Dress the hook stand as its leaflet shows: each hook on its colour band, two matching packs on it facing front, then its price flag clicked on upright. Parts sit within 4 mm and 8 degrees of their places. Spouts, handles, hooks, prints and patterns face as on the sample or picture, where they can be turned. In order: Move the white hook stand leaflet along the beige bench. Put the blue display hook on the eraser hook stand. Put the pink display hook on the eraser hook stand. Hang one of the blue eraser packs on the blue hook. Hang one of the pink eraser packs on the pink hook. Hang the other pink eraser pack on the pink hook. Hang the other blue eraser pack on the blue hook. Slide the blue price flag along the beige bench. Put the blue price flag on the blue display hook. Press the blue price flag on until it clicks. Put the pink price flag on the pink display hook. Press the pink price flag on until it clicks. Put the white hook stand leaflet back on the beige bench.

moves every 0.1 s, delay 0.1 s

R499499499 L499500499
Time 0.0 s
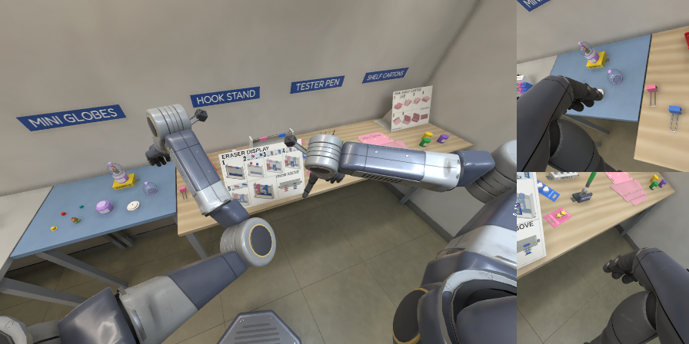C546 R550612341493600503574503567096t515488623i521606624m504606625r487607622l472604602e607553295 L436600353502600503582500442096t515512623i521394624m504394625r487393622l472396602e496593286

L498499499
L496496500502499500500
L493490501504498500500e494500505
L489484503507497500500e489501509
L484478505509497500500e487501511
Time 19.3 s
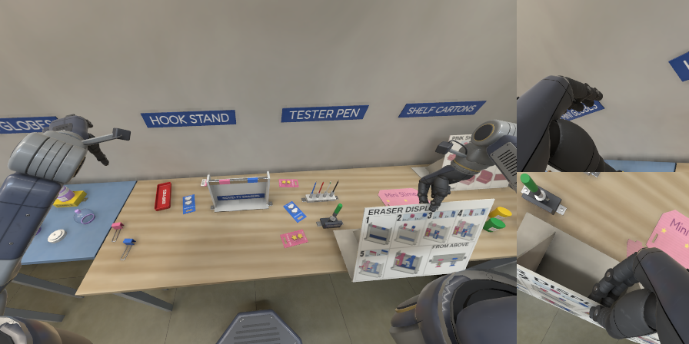C546 R636619324486573433499567574000t516540624i524552625m506553625r490543556l478542551e624566266 L388574350465581548547559434096t515512623i521394624m504394625r487393622l472396602e380592254

R496514510
R498511506
R499507502
R499504499
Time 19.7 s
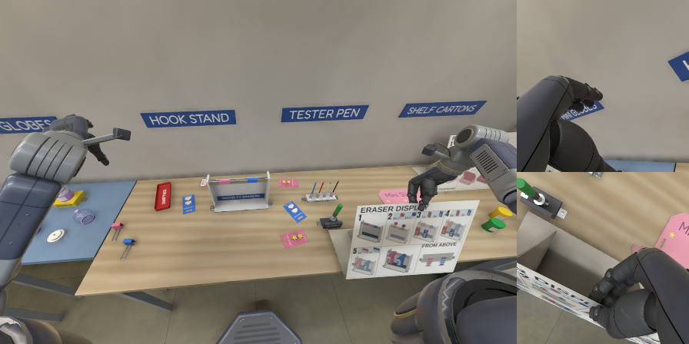C546 R635625327485571431498569572000t516540624i524552625m506553625r490543556l478542551e622568270 L388574350465581548547559434096t515512623i521394624m504394625r487393622l472396602e380592254

hold
R499502498m498483490
hold
hold
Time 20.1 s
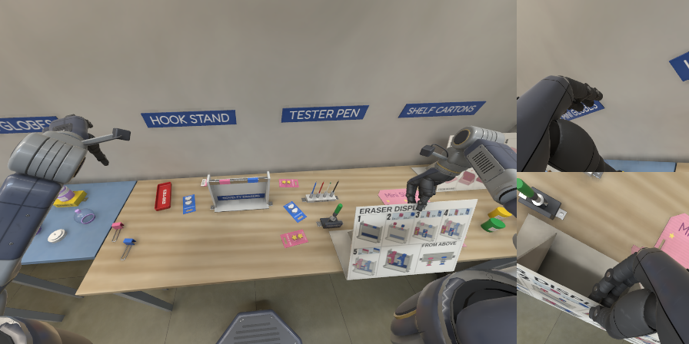C546 R635625328485571432498569572000t516540624i524551625m506553625r490543556l478542551e622568271 L388574350465581548547559434096t515512623i521394624m504394625r487393622l472396602e380592254

R499502498500500500500t504521491i497490496m499491496
Rt499500500i499500500m499500500
Rt500499500i500502500m500502500
Rt500498500i500503500m500503500
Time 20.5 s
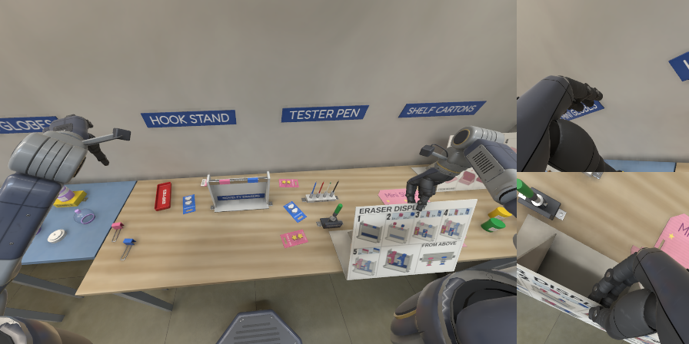C546 R635625328485572432498569572000t516537625i524552625m507553625r490543556l478542551e622569271 L388574350465581548547559434096t515512623i521394624m504394625r487393622l472396602e380592254

Rt500498499i501504500m500504500
Rt500493499i500509500m500508500r500499502l500499501
R500499499t500488499i500512500m500512500r500497503l500499504
Rt500491500m500510500r500498506l500499503
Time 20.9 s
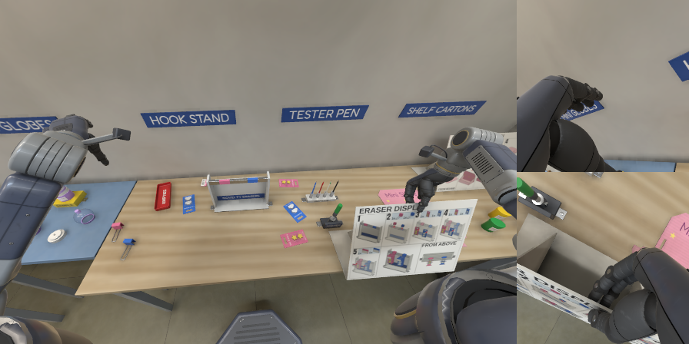C546 R635626328485571431498569572011t516533624i524558625m507559625r490542557l478541552e622569271 L388574350465581548547559434096t515512623i521394624m504394625r487393622l472396602e380592254

Ri499506501r500499504l501499505
Rr500500503l501499504
Rr500500502l500500503
Rr500500502l500500502
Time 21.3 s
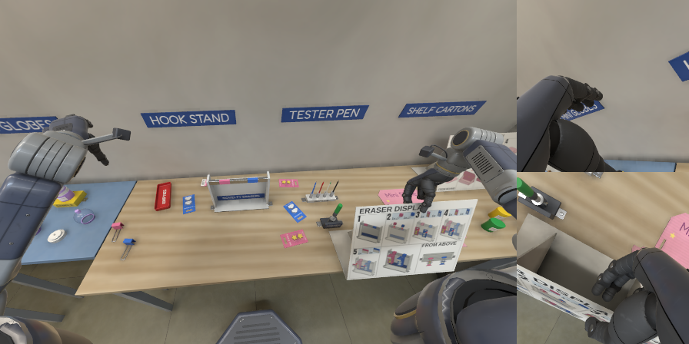C546 R635626328485571431498569572026t516526624i524567626m507567625r490540562l479540557e622569271 L388574350465581548547559434096t515512623i521394624m504394625r487393622l472396602e380592254

Rr500500502
Rr500500502
R500498500r500500502l500499501
R500495502
R500491507
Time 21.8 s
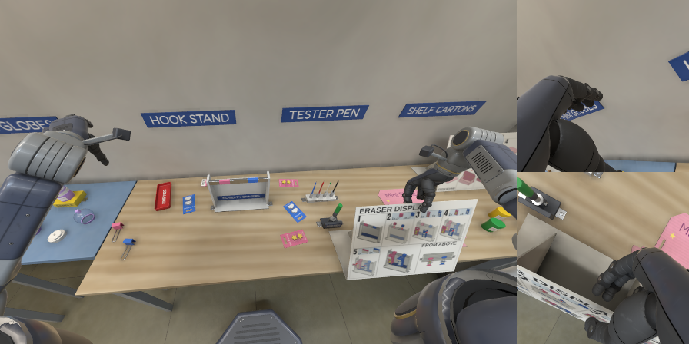C546 R635626328485571431498569572027t516526624i523567626m507567625r490540565l478539559e622569271 L388574350465581548547559434096t515512623i521394624m504394625r487393622l472396602e380592254

R501486513
R502482515l501500500
R503482515
R502487510
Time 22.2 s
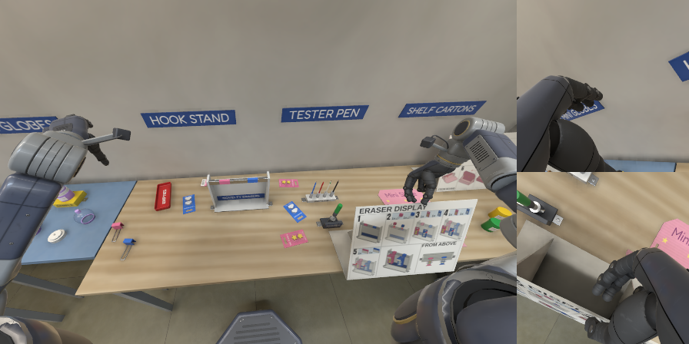C546 R637619334485571431498569572027t516526624i523567626m507567625r490540566l479539559e618565280 L388574350465581548547559434096t515512623i521394624m504394625r487393622l472396602e380592254

R500493504
hold
hold
hold
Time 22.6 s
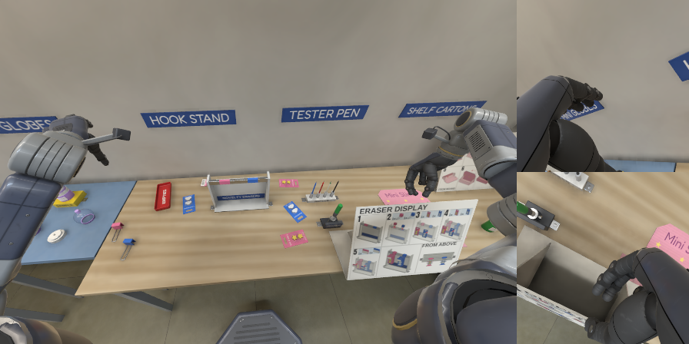C546 R637617337485571431498569572027t516526624i523567626m507567625r490540566l479539559e617564282 L388574350465581548547559434096t515512623i521394624m504394625r487393622l472396602e380592254

hold
hold
R498500499
R498500499
hold
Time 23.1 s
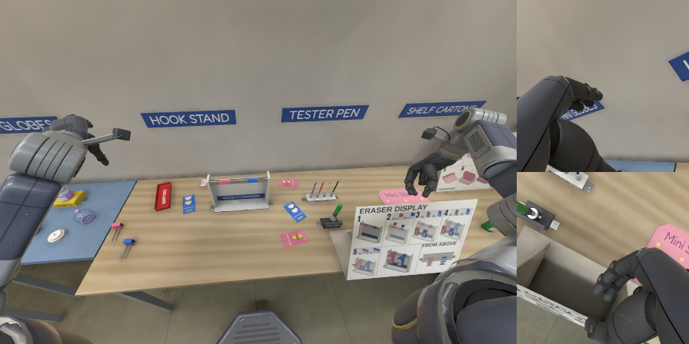C546 R637617337485571431498569572027t516526624i523567626m507567625r490540566l479539559e617564282 L388574350465581548547559434096t515512623i521394624m504394625r487393622l472396602e380592254

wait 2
Li501500500r500508501l500501501
Li502500500m501500500r500538496l502520507
Lm502500500r502563471l505552499
Li502500500r502554450l507563471
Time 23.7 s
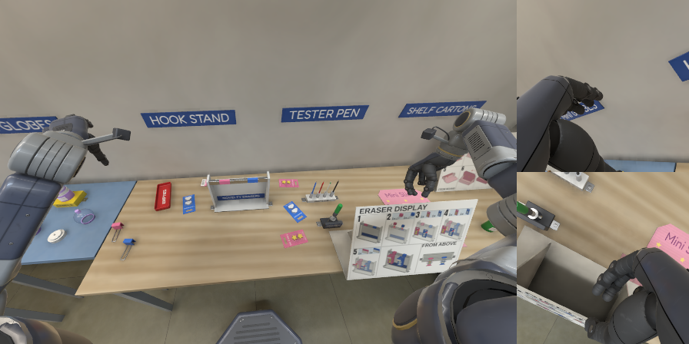C546 R637617337485571431498569572027t516526624i523567626m507567625r490540566l479539559e617564282 L388574350465581548547559434096t515512623i522395624m504394625r487406623l472400605e380592254

Lr503528451l505543452
Ll502514460
Ll500500484
Lr500499497l501500498
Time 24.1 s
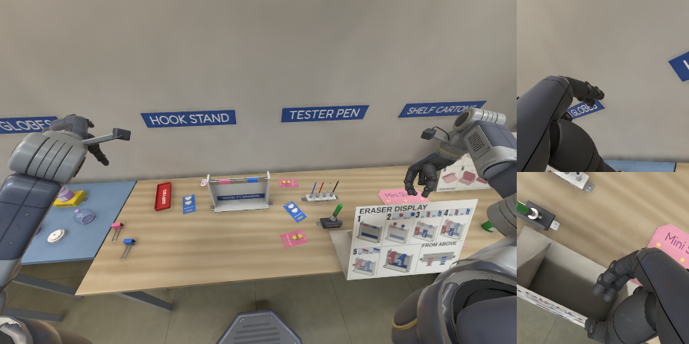C546 R637617337485571431498569572027t516526624i523567626m507567625r490540566l479539559e617564282 L388574350465581548547559434096t515512623i524395624m506394625r490460569l478462565e380592254

L498505497499501500500t500492501i500511501m500508500r500500498l501500497
L495516494497503499500t500488501i500515501m500512500r500500499l500499497
L492528492496506498500t500488501i500513500m500512500
L489538490494507498500t500488500i500511500m500512500e506520470
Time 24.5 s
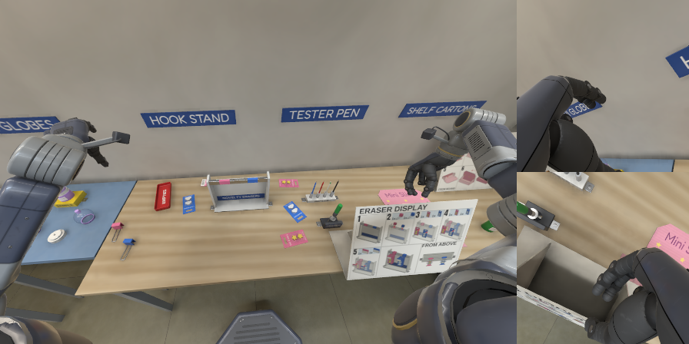C546 R637617337485571431498569572027t516526624i523567626m507567625r490540566l479539559e617564282 L387579349467582546545557431083t515503624i524407626m506403625r490460566l479461560e381597248

L488544488493509498500t500487500i500512500m500512500e508519467
L487547487492510497500t500487500i500513500m500512500e509518466
L487548487492510497500t500488500i500512500m500512500e511516469
L487548488492509497500t500489500i500507500m500512500e510512472
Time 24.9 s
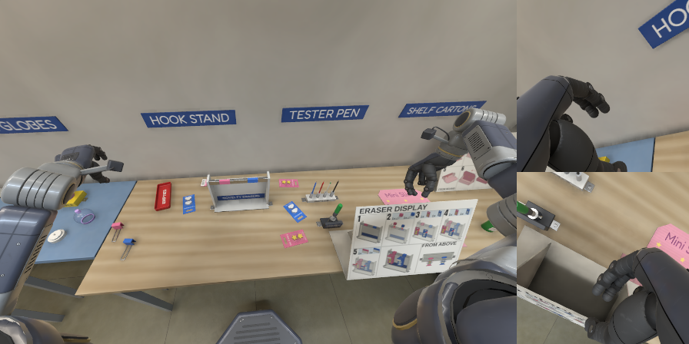C546 R637617337485571431498569572027t516526624i523567626m507567625r490540566l479539559e617564283 L383596345475588541538548421057t515490624i524420625m506416625r490460566l478461560e384603237

L487548487492509497500t500490500i500505500m500511500e509508475
L486548486492510497500t500498500i500504500m500505500e507504477
L486548486492510497500t500498500m501503500e504500480
L486548486492510497500t500497499m500502499e502497484
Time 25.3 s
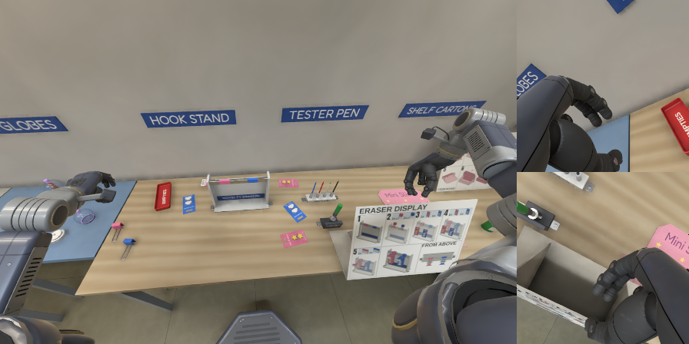C546 R637617337485571431498569572027t516526624i523567626m507567625r490540566l479539559e617564283 L377621339485594532526535410036t515479624i524429625m506429625r490460566l478461560e388607223

L486547485492510498500t501483496i499508498m500509497r500499498l501500498e500495488
L487547484492510498500t500497500i500502500m500502500r500500499l501500500
L487548484492510497500t501488498i499506499m500506499r500500498l500500498
L487547484492510497500t499507502i500496501m500495502r500500501l500500501
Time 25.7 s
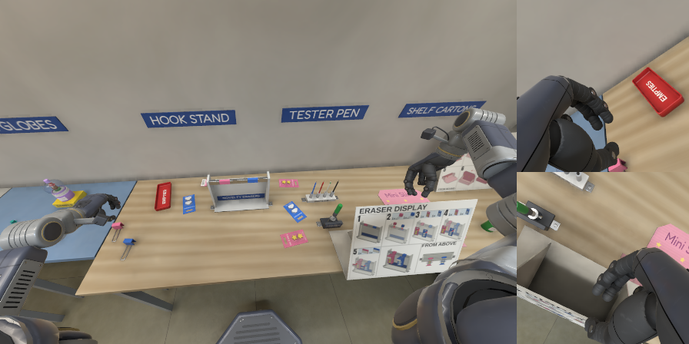C546 R637617337485571431498569572027t516526624i523567626m507567625r490540566l479539559e617564283 L371643332493597522512522403022t515471623i523433625m506434624r490460565l479461559e389606219

L489545485493510498500m500496501
L491542488494509498500
L494536491495507498500e501505509
L497528495497504499500e501504508
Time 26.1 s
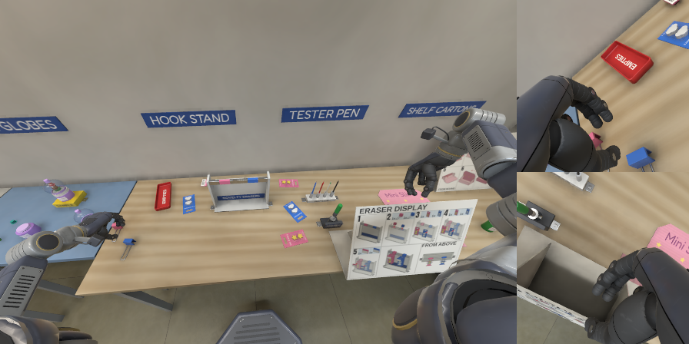C546 R637617337485571431498569572027t516526624i523567626m507567625r490540566l479539559e617564283 L367662326499599512500512401030t515476624i523430625m506430625r490460566l479461560e389608222

L498519497e501504506
hold
hold
hold
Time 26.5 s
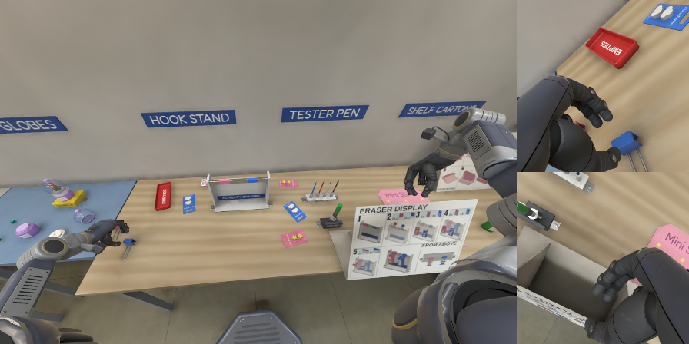C546 R637617337485571431498569572027t516526624i523567626m507567625r490540566l479539559e617564283 L366669325500599510497510401031t514476624i523430625m506430625r490460566l479461560e390609223

hold
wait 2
L499500500
hold
hold
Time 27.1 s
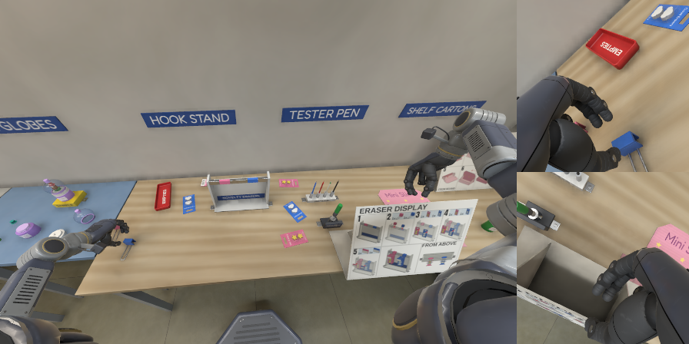C546 R637617337485571431498569572027t516526624i523567626m507567625r490540566l479539559e617564283 L366669325500599510497510401031t514476624i523430625m506430625r490460566l479461560e390609223

hold
L500508499
L500516499500501500500
L500519500
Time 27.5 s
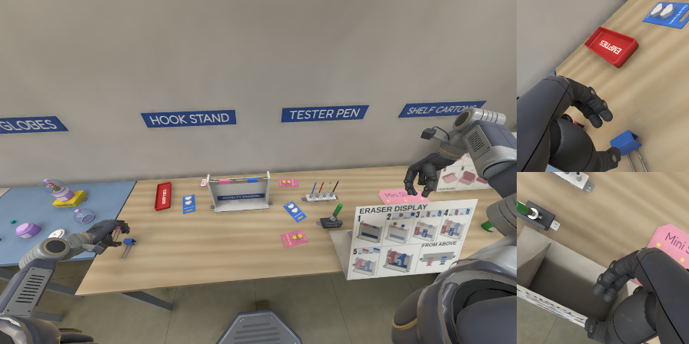C546 R637617337485571431498569572027t516526624i523567626m507567625r490540566l479539559e617564283 L366673326500599510497510401031t514476624i523430625m506430625r490460566l479461560e391610224

L499518500501500500500
L500516500
L500512499t501495500i500504500m500504500
L500508499t501494500i500505500m500505500
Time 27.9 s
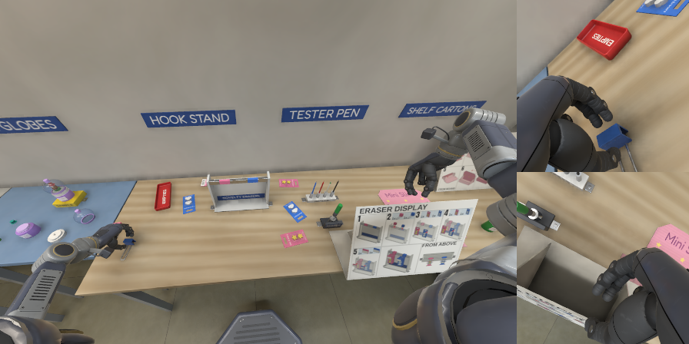C546 R637617337485571431498569572027t516526624i523567626m507567625r490540566l479539559e617564283 L366679326500599511497511401031t514476624i523430625m506430625r490460566l479461560e393613226

L500504499i500505500m500505500
Lt500495500i500505500m500505500
Lt500496500i500505500m500505500
Lt500496500i500505500m500505500
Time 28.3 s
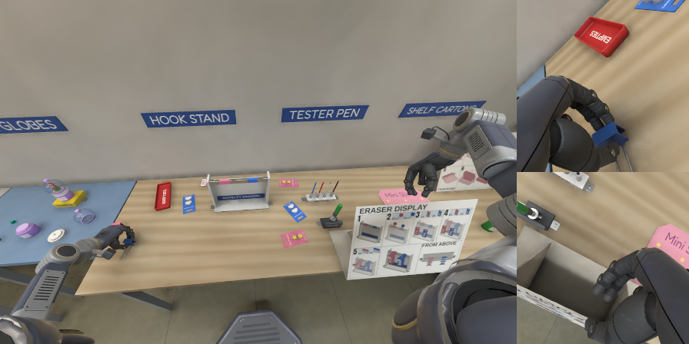C546 R637617337485571431498569572027t516526624i523567626m507567625r490540566l479539559e617564283 L366681326500599511497511401018t515469624i523437626m506436625r490460566l479461560e393614226

Lt500496500i500505500m500505500
Lt500496499i500502499m500502499
L499500499t501485495i499507498m500506497r500500498l500500498
Lt503475489i498511495m499510494r500500497
L500500500t503472488i498513495m499513494l501500497
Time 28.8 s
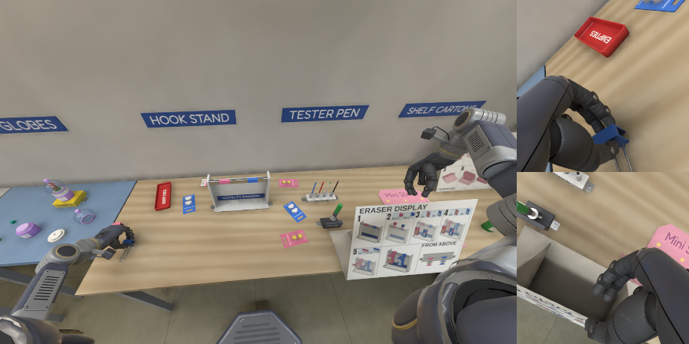C546 R637617337485571431498569572027t516526624i523567626m507567625r490540566l479539559e617564283 L366681326500599511497511401012t515467624i524440626m506439625r490460565l479461559e393614226

L501499500i498515495m499514494r500500497
L501494499r500500497l501499497
L503488499
L509482500i497514494r500500497l500500498e494492494
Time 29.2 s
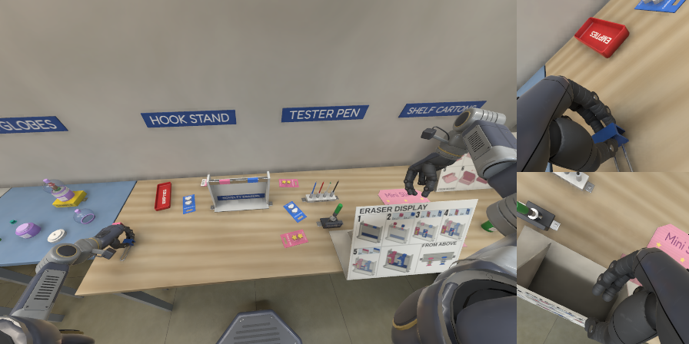C546 R637617337485571431498569572027t516526624i523567626m507567625r490540566l479539559e617564283 L366680326500599511497511401011t516466624i524440626m506440625r490460562l479460556e393614226

L516477502m500513494r500500497l500500498
L528475504
L538475506500500501500r500499498l500499498
L544476507
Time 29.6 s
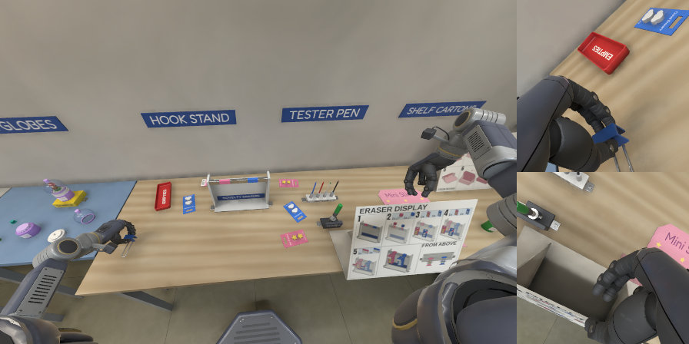C546 R637617337485571431498569572027t516526624i523567626m507567625r490540566l479539559e617564283 L374671327500599511497511401011t516466624i523441625m507440625r491460559l479460553e392611222

L546478508501499501500
L546481510501499501500r499499499l500499499
L545482510501500501500e506509509
L545481511501500501500e506510513
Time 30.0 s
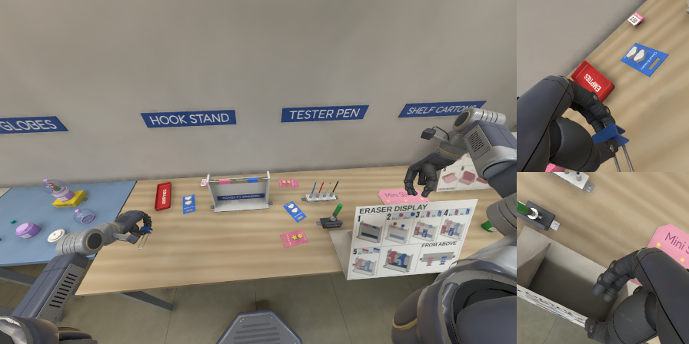C546 R637617337485571431498569572027t516526624i523567626m507567625r490540566l479539559e617564283 L396660332497599512497512401011t515466624i523441625m507440625r490459557l479459552e395615222

L545481512501499501500r500499499e508513518
L545481513501499501500e509513523
L544481513
L543481514501499501500
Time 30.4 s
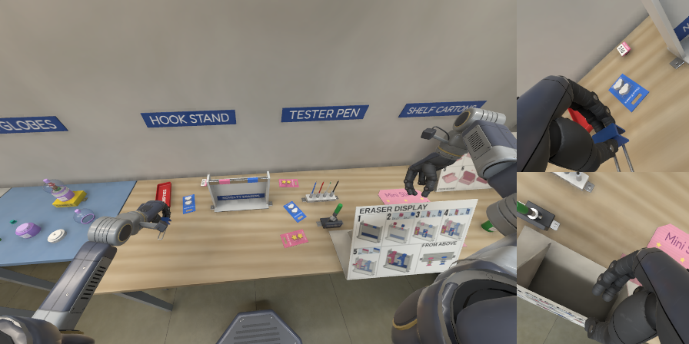C546 R637617337485571431498569572027t516526624i523567626m507567625r490540566l479539559e617564283 L416652337495599513498513401011t515466624i523441625m507440625r490458556l478458551e398620231

L544481514
L544481515501500500500
L542481516502499500500e505500541
L542480516e505496544
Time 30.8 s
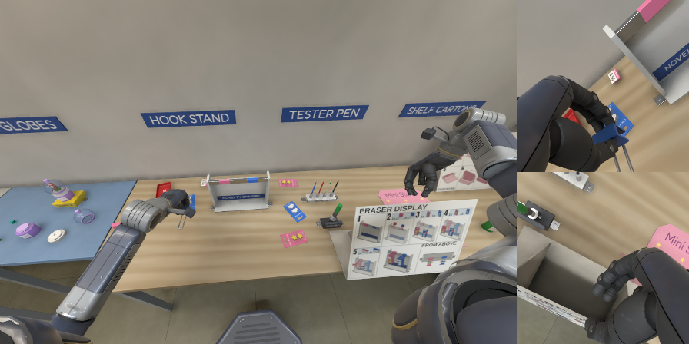C546 R637617337485571431498569572027t516526624i523567626m507567625r490540566l479539559e617564282 L435644344494599515499515401011t515466624i523441625m507440625r490458556l478458551e402622247

L542480517502499500500e507493547
L542481517e510490548
L542481517501499499500e513488548
L542480518502499499500e517486547
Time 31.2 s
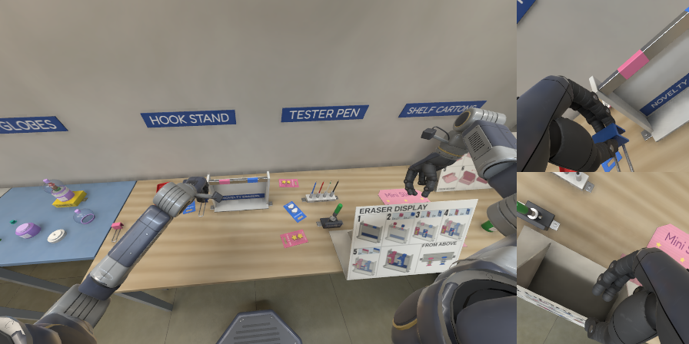C546 R637617337485571431498569572027t516526624i523567626m507567625r490540566l479539559e617564282 L454635352494598516501516401011t515466624i523441625m507440625r490458556l478458551e406618268

L542481519502499499500e520484545
L542482519502499499500e524483543
L542483520502499498500e527482539
L542485520502499498500e530482536
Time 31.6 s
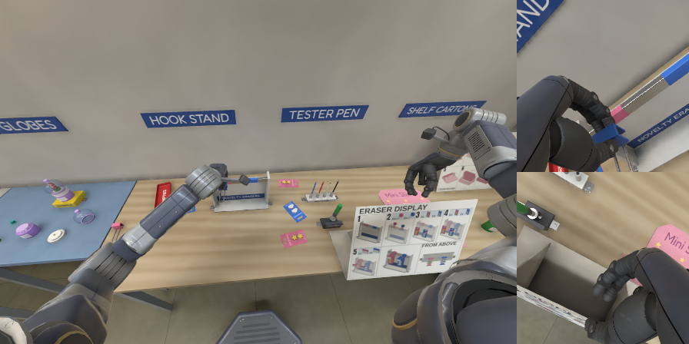C546 R637617337485571431498569572027t516526624i523567626m507567625r490540566l479539559e617564282 L473627360495598518503519402011t515466624i523441625m507440625r490458556l478458551e416611286

L542488520502498498500e532483532
L539493519502498498500e532485525
L534498516502499498500e528488518
L524506511
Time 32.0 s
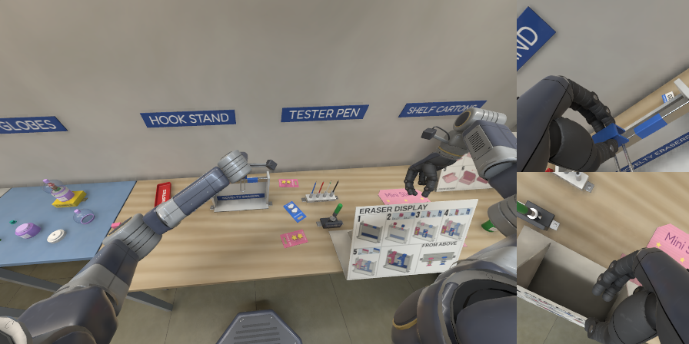C546 R636617337485571431498569572027t516526624i523567626m507567625r490540566l479539559e617564282 L491623369497598520506520402011t515466624i523441625m507440625r490458556l478458551e430604297

L513512506501500499500
L504509502
hold
L499499498501500500500
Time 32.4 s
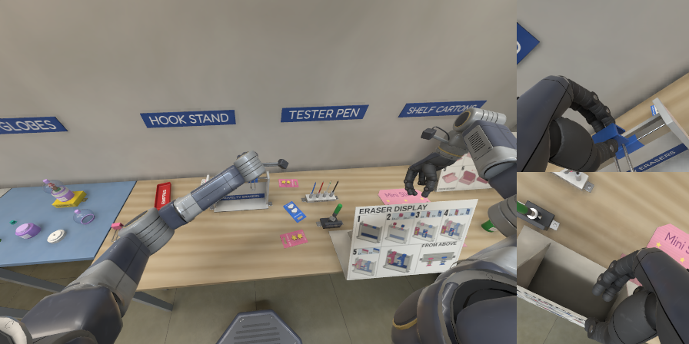C546 R636617337485571431498569572027t516526624i523567626m507567625r490540566l479539559e617564282 L497627372498598521507521403011t515466624i523441625m507440625r490458556l478458551e433605298

hold
hold
L499500499
hold
L498502498501500500500
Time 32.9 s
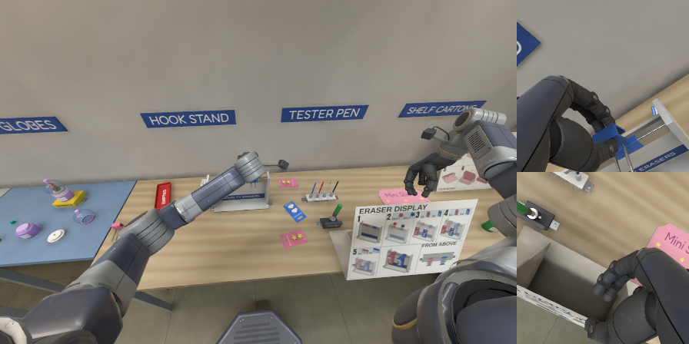C546 R636617337485571431498569572027t516526624i523567626m507567625r490540566l479539559e617564282 L497627372498598522507522403011t515466624i523441625m507440625r490458556l478458551e433605298

L498506498503501500500
L499509498503501501500
L499507498
L499505499
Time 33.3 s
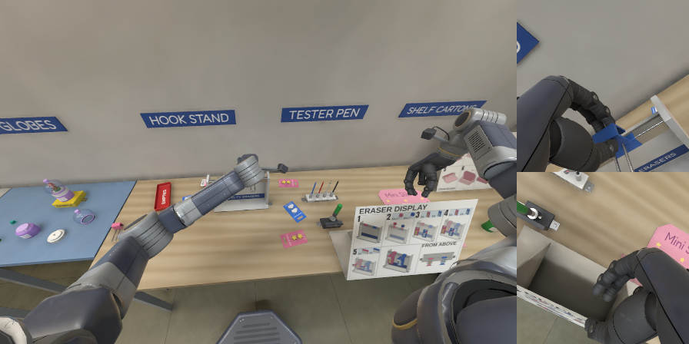C546 R636617337485571431498569572027t516526624i523567626m507567625r490540566l479539559e617564282 L497630372497597525506525403011t515466624i523441625m507440625r490458556l478458551e432607296

Lt504473488i498513495r500499499
L500500500
L499500501499500499500
L499501501497500499500
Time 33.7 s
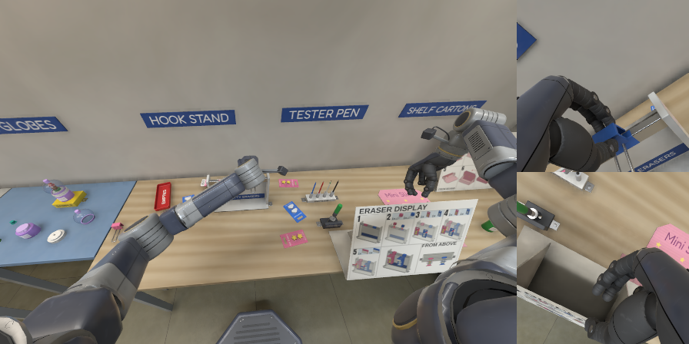C546 R636617337485571431498569572027t516526624i523567626m507567625r490540566l479539559e617564282 L497631373497597525506525403011t516466624i524440625m507440625r490457556l478458551e432607296

L499502501495500500500
L499504501495500500500
L498506500496500499500
L499507499
